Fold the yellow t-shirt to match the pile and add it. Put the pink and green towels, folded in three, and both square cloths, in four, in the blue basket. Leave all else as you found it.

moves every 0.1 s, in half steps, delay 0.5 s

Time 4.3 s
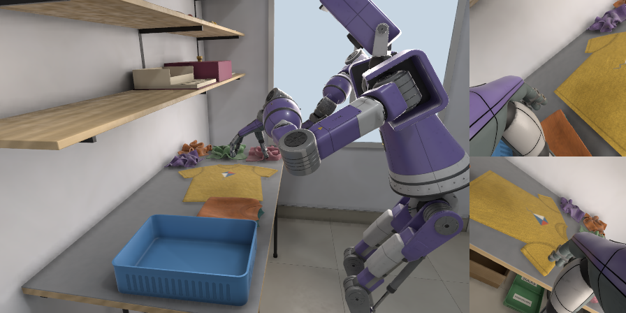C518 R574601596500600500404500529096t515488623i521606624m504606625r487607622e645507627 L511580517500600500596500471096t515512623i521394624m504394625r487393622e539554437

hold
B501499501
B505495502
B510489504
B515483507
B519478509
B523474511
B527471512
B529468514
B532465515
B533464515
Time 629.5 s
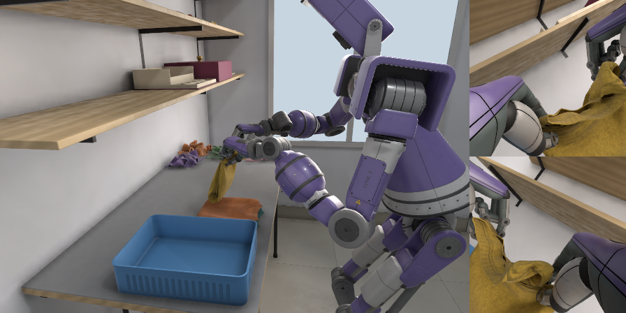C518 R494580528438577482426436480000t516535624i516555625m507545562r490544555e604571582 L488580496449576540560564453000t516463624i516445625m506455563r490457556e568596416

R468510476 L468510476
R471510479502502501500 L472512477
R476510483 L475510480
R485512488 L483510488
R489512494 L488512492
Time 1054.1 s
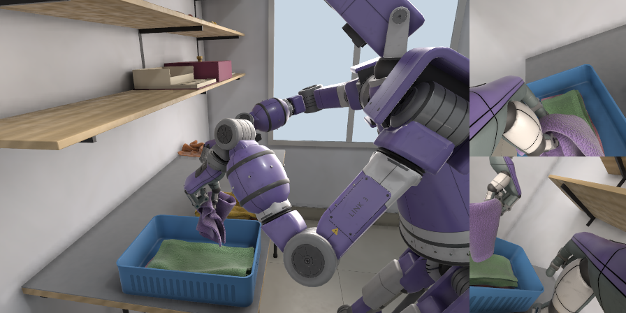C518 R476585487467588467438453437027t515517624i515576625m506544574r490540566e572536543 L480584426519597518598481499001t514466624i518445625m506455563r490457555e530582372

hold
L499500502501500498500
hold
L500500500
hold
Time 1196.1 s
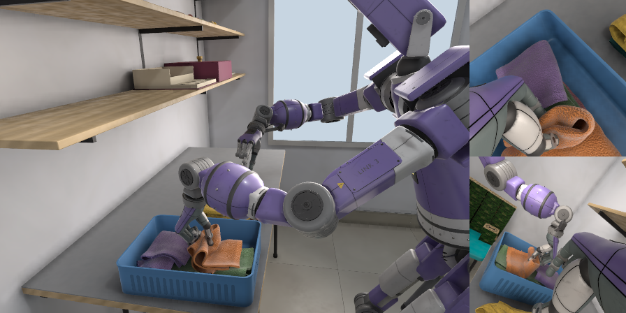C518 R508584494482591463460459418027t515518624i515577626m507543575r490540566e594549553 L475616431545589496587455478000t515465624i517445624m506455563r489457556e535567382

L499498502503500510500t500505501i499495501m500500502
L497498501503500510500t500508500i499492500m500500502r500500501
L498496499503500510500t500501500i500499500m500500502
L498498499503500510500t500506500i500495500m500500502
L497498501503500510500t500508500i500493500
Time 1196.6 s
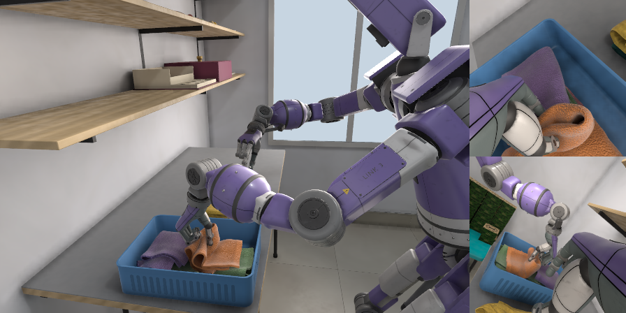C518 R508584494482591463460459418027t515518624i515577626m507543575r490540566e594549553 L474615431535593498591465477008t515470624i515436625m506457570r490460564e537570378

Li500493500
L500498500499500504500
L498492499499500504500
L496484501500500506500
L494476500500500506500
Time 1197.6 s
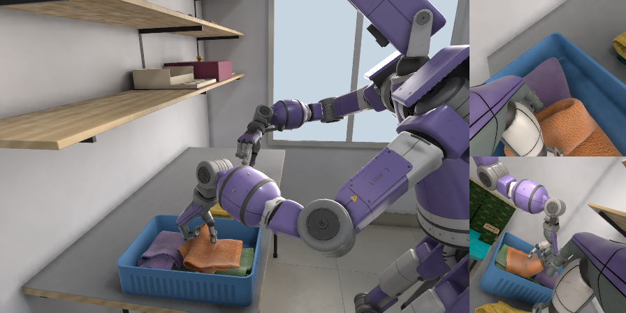C518 R508584494482591463460459418027t515518624i515577626m507543575r490540566e594549553 L473612432522598500595479476030t515484624i515422625m506457574r490460566e539571374

L504468495498500506500
L512466491
L524466487499500502500
L531464484499500502500
L539464480499498502500
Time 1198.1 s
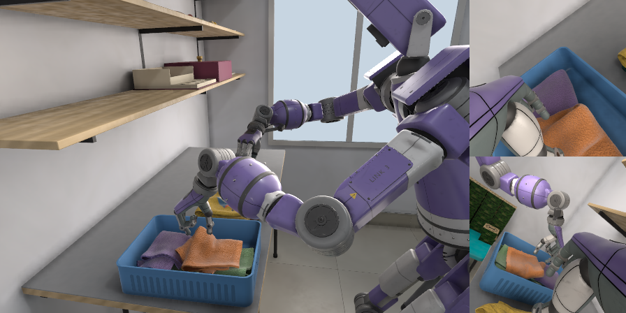C518 R508584494482591463460459418027t515518624i515577626m507543575r490540566e594549553 L471604432516599500596485476030t515484624i515422625m506457574r490460566e538569372

L543464479
L543466479497500501500
L540468478
L536474483497500501500
L528480487
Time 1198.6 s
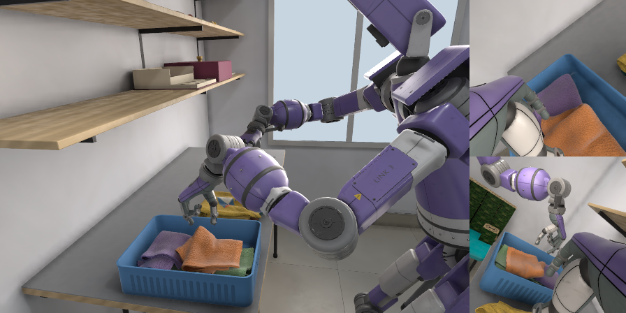C518 R508584494482591463460459418027t515518624i515577626m507543575r490540566e594549553 L476595428512599499596488477030t515484624i515422625m506457574r490460566e539568367

hold
L503496497500500500500
L500500500
hold
L498504499
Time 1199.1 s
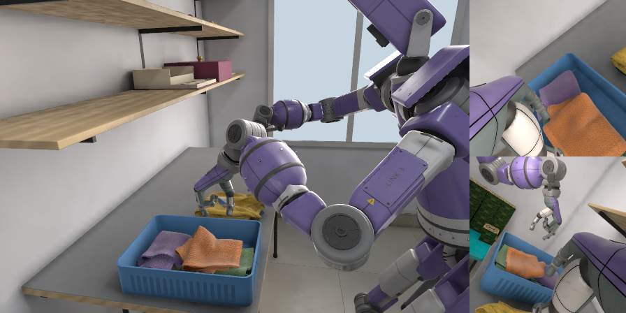C518 R508584494482591463460459418027t515518624i515577626m507543575r490540566e594549553 L487587423510599497597490477030t515484624i515422625m506457574r490460566e542568360

L484516496
L471528492499498497500t501499500i500501500
L465534492
L465534492501500498500t500499500
L465536490501500498500
L465538490499500497500t500499500i500501500
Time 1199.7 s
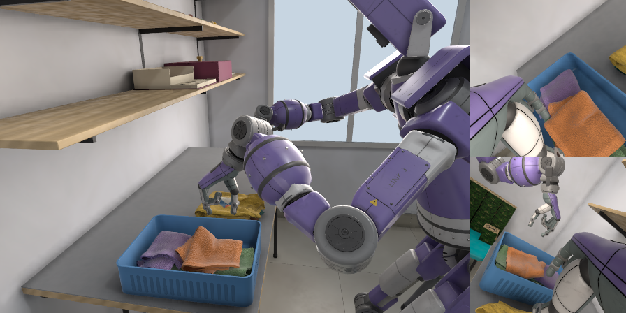C518 R508584494482591463460459418027t515518624i515577626m507543575r490540566e594549553 L487586422510599497597490477030t515484624i515422625m506457574r490460566e542568360

L465536492
L465534492501500498500
L465534492i500501500
L465536492500500500500
L465536492498500499500t500495499i500505499
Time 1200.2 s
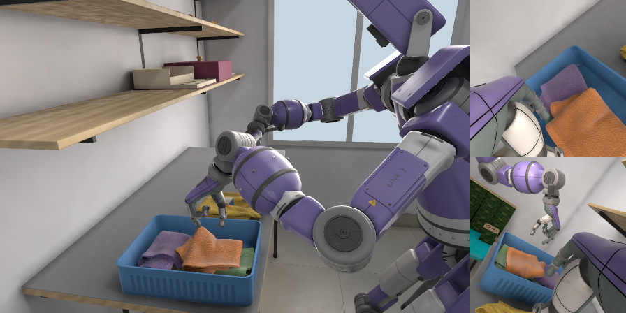C518 R508584494482591464460459418027t515518624i515577626m507543575r490540566e594549553 L478595420513599497597487478028t515483624i515423626m506457574r490460566e542568362

L467532490499500497500t500499500i500501500
L481520493
hold
L499500502i500499500
hold
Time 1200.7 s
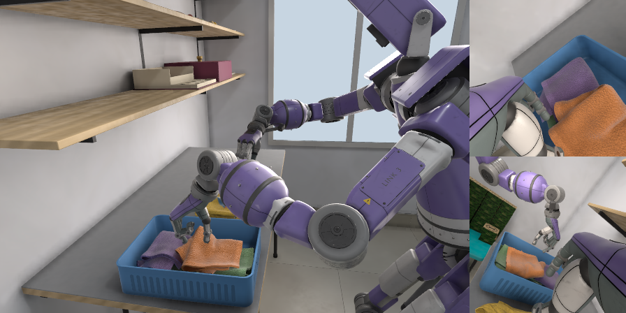C518 R508584494482591464460459418027t515518624i515577626m507543575r490540566e594549553 L469605418515599497596485478027t515483624i515424626m506457574r490460566e540569365

L500500500t500501500i500499500
L501508496500496500500
L504516495500494500500t500502500i500498500
L506522494500494500500
L506524494501494503500t500502500
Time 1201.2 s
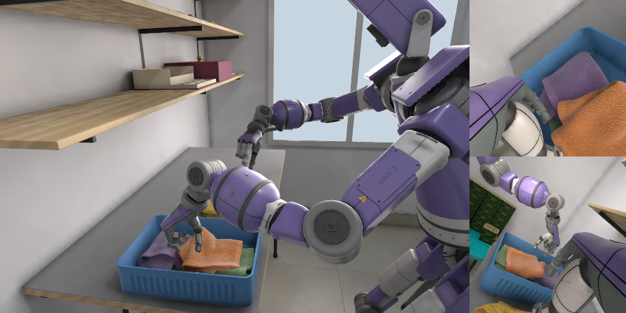C518 R508584494482591464460459418027t515518624i515577626m507543575r490540566e594549553 L465609417516599496596484478026t515482624i515425625m506457574r490460566e540568367

L506524494501494503500i500499500
L503522497500496500500
L501522498
L500520500500498500500
L500518500
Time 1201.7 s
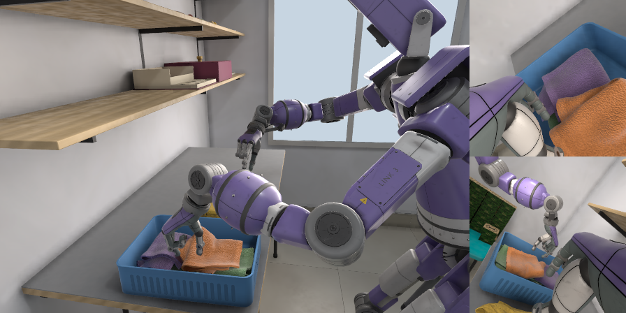C518 R508584494482591463460459418027t515518624i515577626m507543575r490540566e594549553 L466612416516599497597484482028t515483624i515423625m506457574r490460566e542570366

L500514500
hold
Lt500498500i500502500
L503500499t500494500i500506500e498494495
L504500499499500497500t501489499i501511499m500500497r500500497e498494495
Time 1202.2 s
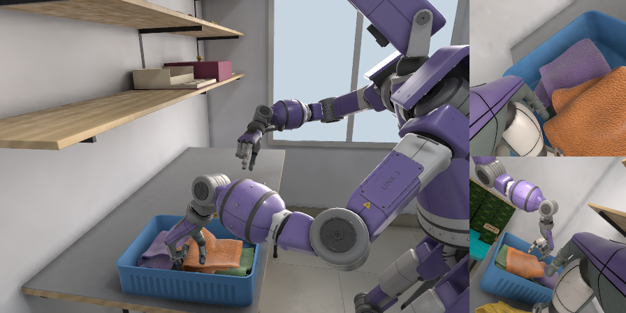C518 R508584494482591463460459418027t515518624i515577626m507543575r490540566e594549553 L467618415515599498598485485030t515484624i515422625m506457574r490460566e543572366

L504500499t501484497i501515497
L506500500t501485497i501514497m500500497r500500497
L504498499m500500497r500500497
L504498499501500503500t500494499i500505499m500500497
L507498498502500505500t500498500i500501500m500500497r500500497
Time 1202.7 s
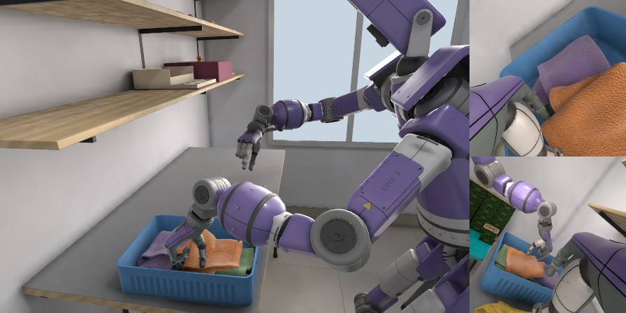C518 R508584494482591464460459418027t515518624i515577626m507543575r490540566e594549553 L467619415515599498598485485024t515481624i515426625m506457574r490460566e543572366

L507498498502500507500i500501501m500500497r500500497
L505498498500500506500t500500501i500500501m500500497
L504498499500500506500t500499500i500502500r500499498
L506498500501500509500t500496500i500504499m500499498
L507496498502500511500t500495499i500505499r500499499
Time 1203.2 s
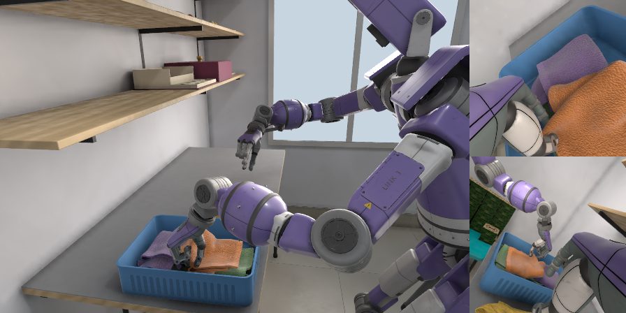C518 R508584494482591463460459418027t515518624i515577626m507543575r490540566e594549553 L468619415515599498598485485000t516464621i516441622m506457568r490460561e544573364

L510496497502500511500t500493498i501507498r500499499
L509498499502500513500t500492498i501508498m500499499
L506498500502500513500r500499499
L504498499502500511500i501508497
L503498497502500507500t500492498i501509497
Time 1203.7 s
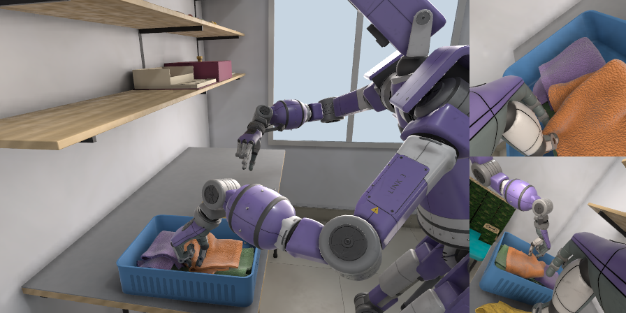C518 R508584494482591463460459418027t515518624i515577626m507543575r490540566e594549553 L470618415508600499598492485000t516464622i516442623m507456564r490459558e548574361

L503500499
hold
Li502510497
hold
hold
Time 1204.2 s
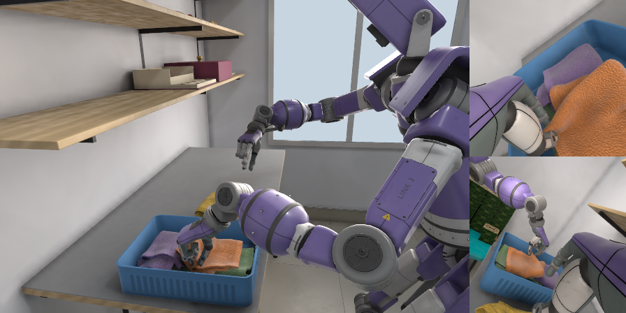C518 R508584494482591463460459418027t515518624i515577626m507543575r490540566e594549553 L471618414497600501599503484000t516462622i516443624m507455563r490457556e552576358

Lt500491497i501510496
Li501511496
hold
L497498501
L497490501
L495484502
L492482504
L490484505501502498500
L489486507499508496500
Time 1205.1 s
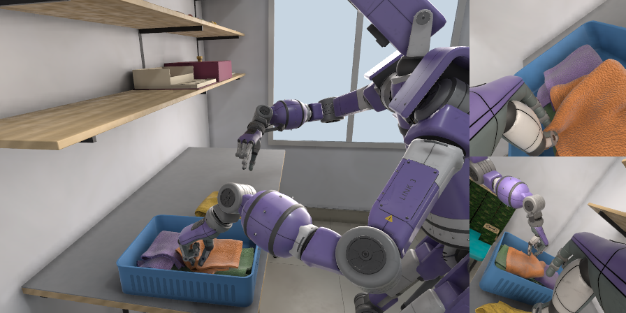C518 R508584494482591463460459418027t515518624i515577626m507543575r490540566e594549553 L471618414496600501599504484000t516461623i516443624m507455563r490457556e552576358

L489490507498512495500
L487492508498514495500
L486492510499514496500
L483492511499516496500t500490497
L485494512498516493500
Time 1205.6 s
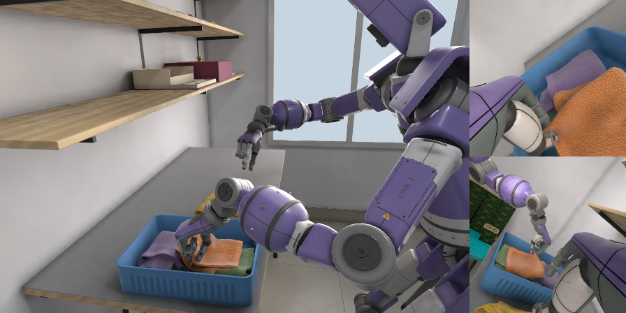C518 R508584494482591463460459418027t515518624i515577626m507543575r490540566e594549553 L470614415497600501599503483000t516461623i516444624m507455563r490457556e549574359

L485494512498516493500
L488494510499514496500
L489494507499514496500
L492496506499514496500
hold
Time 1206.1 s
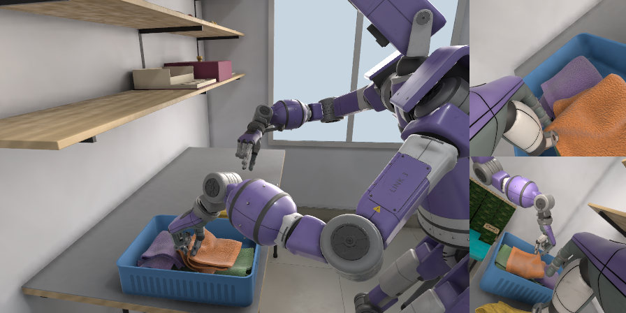C518 R508584494482591464460459418027t515518624i515577626m507543575r490540566e594549553 L466612417501600499596499471000t517461623i516444624m507455563r490457556e545572361

hold
hold
hold
hold
L496500505499504497500
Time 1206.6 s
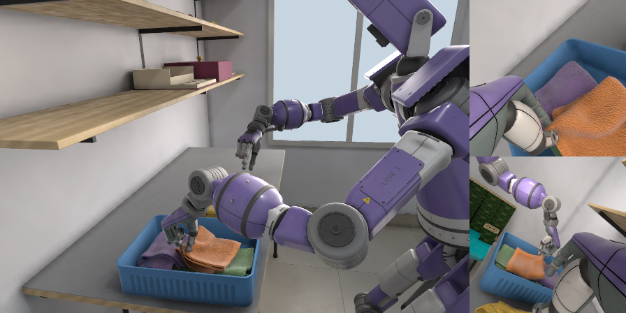C518 R508584494482591464460459418027t515518624i515577626m507543575r490540566e594549553 L463610420506600498590493458000t517461623i516443624m507455563r490457556e540568364

L493502508497508497500
L490502511499510497500
L490502511499508497500
L490502511499508497500
L492500510498508499500
L494500506498506499500
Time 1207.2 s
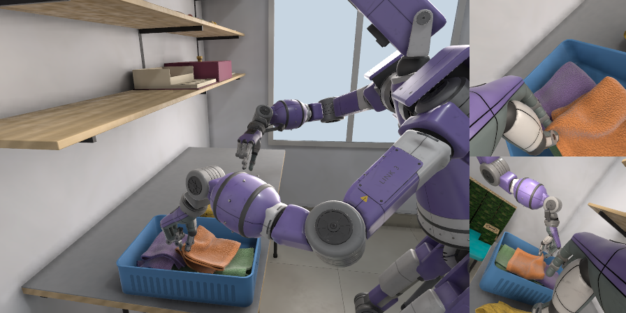C518 R508584494482591464460459418027t515518624i515577626m507543575r490540566e594549553 L463610420508600496589492455000t517461623i516443624m507455563r490457556e539567366

L494500504
L494498504t499494498i501507498m500500502r500500502
L495498502t498502500i500500499m500500504r500501505
L495498502t498510501i499492501m500503508r500500507
L495500502t498507501i499495501m500501509r500501506
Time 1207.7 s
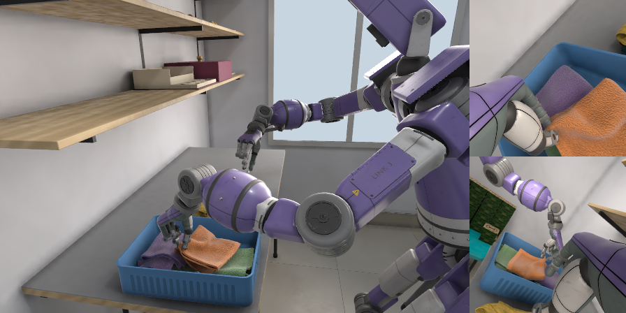C518 R508584494482591464460459418027t515518624i515577626m507543575r490540566e594549553 L460611423509599494586489449000t517461623i516443624m507455563r490457556e537566369

L494500504t499512501i499490501r500501505
L495500502t500504500i500497500r500502503
L495498502t500507500i500493500
L495498502t500506500i500494500
Lt500505500
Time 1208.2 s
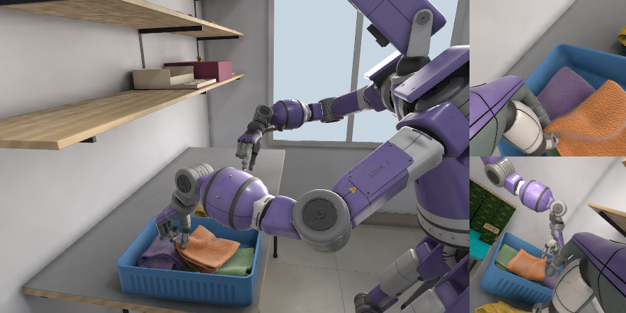C518 R508584494482591464460459418027t515518624i515577626m507543575r490540566e594549553 L459610424509599494585489449006t515468624i515438625m507457571r490458563e536565371

L499498502
L499490502
L497482501
L497474501
L497470501
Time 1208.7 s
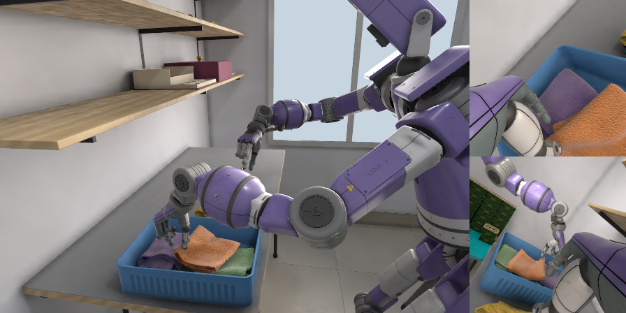C518 R508584494482591463460459418027t515518624i515577626m507543575r490540566e594549553 L458610424509599494585489449020t515478624i515429625m507456574r490460566e535565372

L497470501
L500470500t500501500i500499500
L505472498501496498500
L513470494501492498500t500502500i500499500
L526470492498490499500
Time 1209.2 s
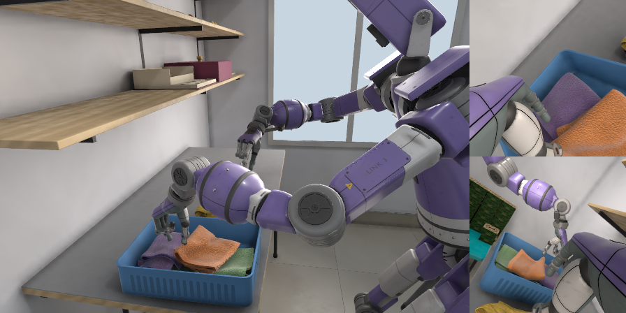C518 R508584494482591463460459418027t515518624i515577626m507543575r490540566e594549553 L457605425509599494585489449021t515478624i515428625m507456574r490460566e534563372

L538470490498488499500i500499500e509498469
L545470486499488497500
L550468484499490497500t500501500i500498500
L553470483499490497500i500499500
L555472483499488497500t500502500i500499500
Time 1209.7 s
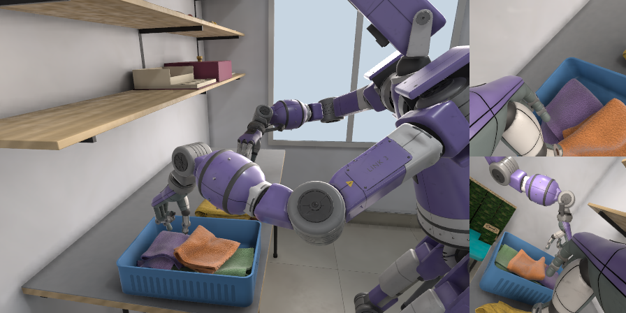C518 R508584494482591463460459418027t515518624i515577626m507543575r490540566e594549553 L460597424510599495588489453023t515480624i515427625m507456574r490460566e534561370

L552474485499488497500
L548478485499490497500t500502500i500499500
L539480486501490498500
L531484492501490496500i500499500
L517492495
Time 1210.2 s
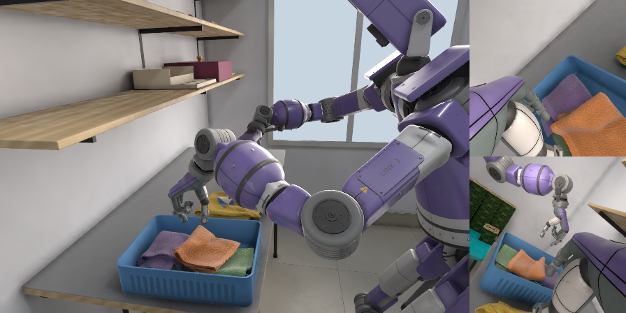C518 R508584494482591463460459418027t515518624i515577626m507543575r490540566e594549553 L473589420511599495592488463025t515481624i515425625m507456574r490460566e538562360

L505498498499498497500
L500500500
hold
B501500500
B510501501
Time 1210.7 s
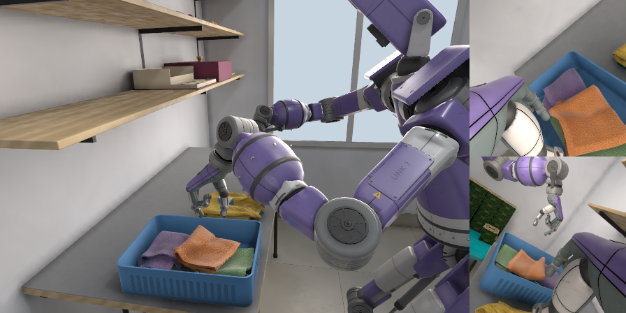C518 R508584494482591463460459418027t515518624i515577626m507543575r490540566e594549553 L483584417513599496595486471027t515483624i515424625m507456574r490460566e541562356

B525502502
B538503503
B542503503
B534502502
B519501501
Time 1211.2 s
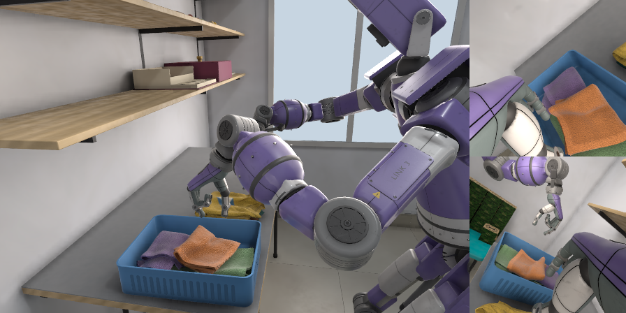C518 R507583494482591464460459418027t515518624i515577626m507543575r490540566e592549553 L483584417514599496595486472028t515483624i515424625m507456574r490460566e539562356

hold
hold
hold
hold
hold
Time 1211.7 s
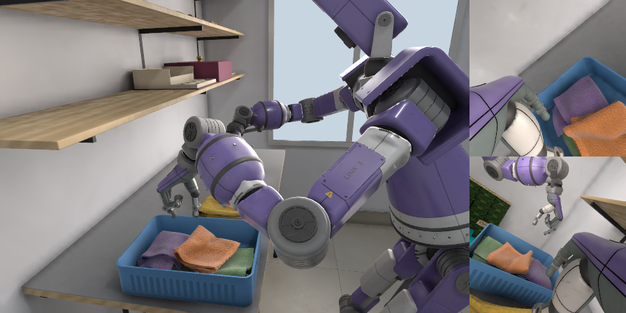C518 R488584496483591463461459417027t515518624i515577626m507543575r490540566e574549555 L464585419514599496595485472028t515483624i515424625m507456574r490460566e523562358

hold
hold
L496504501502512501500
L489510502503526503500
L487512502505532504500
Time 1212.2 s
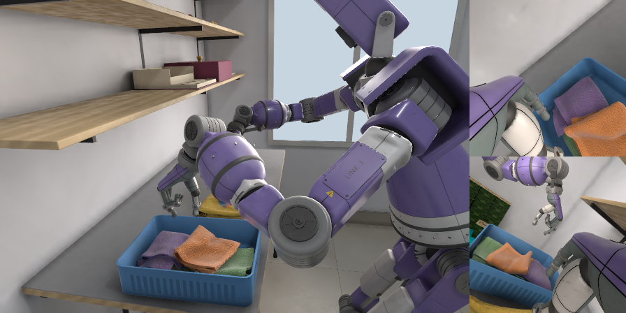C518 R489584495482591463461459417027t515518624i515577626m507543575r490540566e575549555 L465584419514599496595485472028t515483624i515424625m507456574r490460566e523562358

L487512502505530504500
L487512502505530504500
L487512502505530504500
L487512502506530502500
L487510502506530502500
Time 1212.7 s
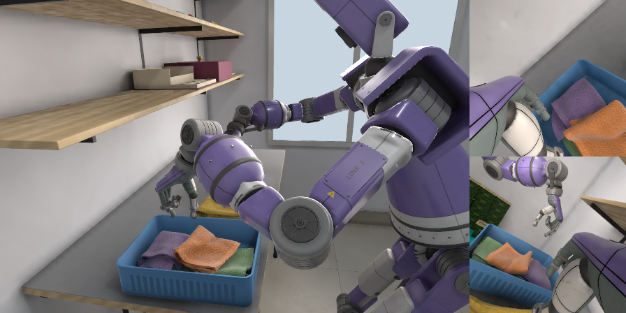C518 R489584495482591463461459417027t515518624i515577626m507543575r490540566e575549555 L463586419512599496590488458028t515483624i515424625m507456574r490460566e524562356

L487510502505530504500
L487512502505530504500
L487512502505530504500
L486512503505530504500
L486512503505530504500
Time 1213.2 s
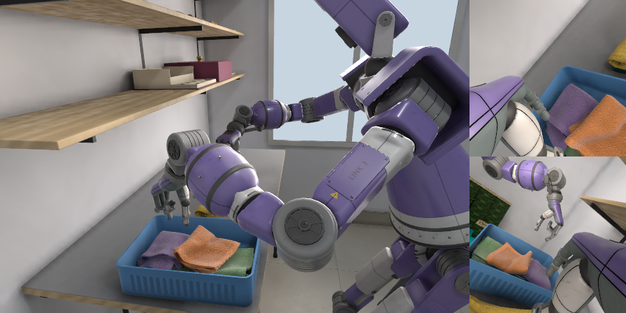C518 R489584495482591463461459417027t515518624i515577626m507543575r490540566e575549555 L460589419508600498575492434028t515483624i515424625m507456574r490460566e524562355

L487512502505530504500
L487510502505530504500
L487512502505532504500
L487512502503532503500
L489512502503530503500t500499500i500501500
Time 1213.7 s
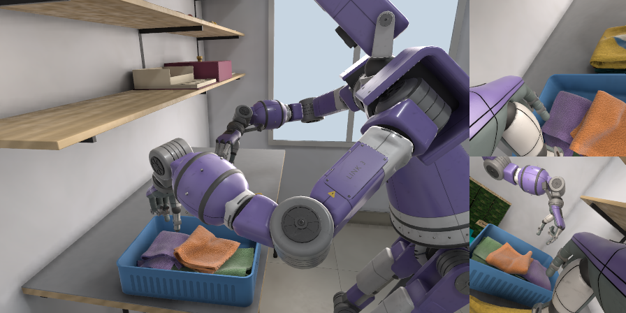C518 R489584495482591463461459417027t515518624i515577626m507543575r490540566e575549555 L456592420505600500554498416028t515483624i515424625m507456574r490460566e523562357

L489512502506530502500
L487512502506530502500
L485510501505530504500
L487512502503530503500
L487512502503530503500
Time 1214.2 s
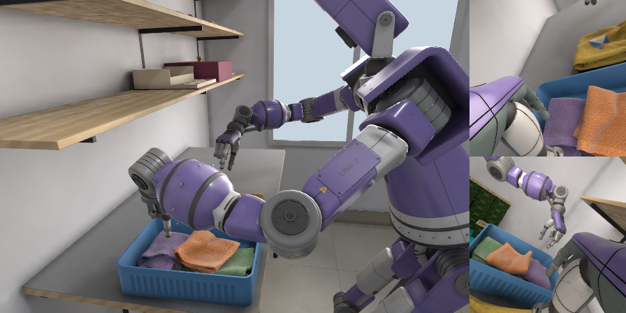C518 R489584495482591463461459417027t515518624i515577626m507543575r490540566e575549555 L452595421502600503528503404027t515483624i515424625m507456574r490460566e519560363

L487510502503528503500
L491506501503518503500
hold
hold
hold
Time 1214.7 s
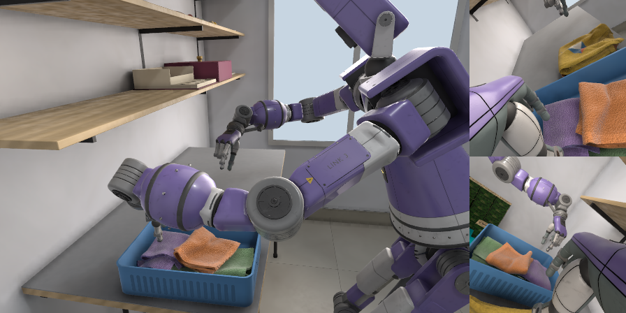C518 R489584495482591463461459417027t515518624i515577626m507543575r490540566e575549555 L449599421501600508500508400026t515482624i515425625m507456574r490460566e514557371

L501512503500502500500
L504526508
L504534512503502499500
L503538514
L504538512502502501500
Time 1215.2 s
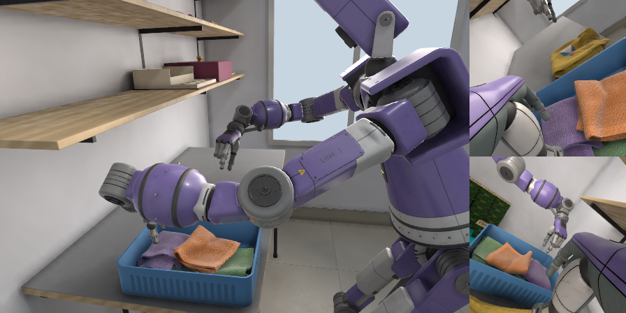C518 R489584495482591463461459417027t515518624i515577626m507543575r490540566e575549555 L448599421501600509492509401026t515482624i515425625m507456574r490460566e512555375

L505540510502504501500i500501500
L503538510
L502534507502502501500
L501528503
L500524500
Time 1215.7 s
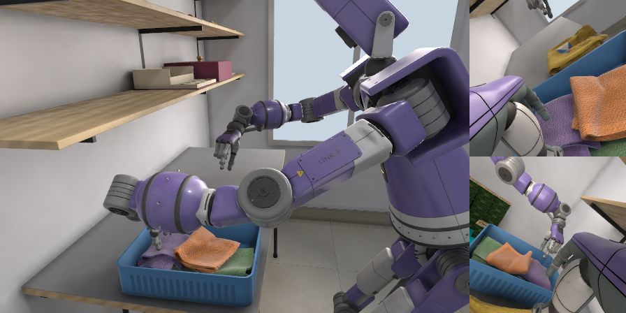C518 R489584495482591463461459417027t515518624i515577626m507543575r490540566e575549555 L449608424501599510490510401026t515482624i515425625m507456574r490460566e512557378

L500522500
L500518500
hold
L500502500t500498500i500502500
L499500502t500497500i500504500
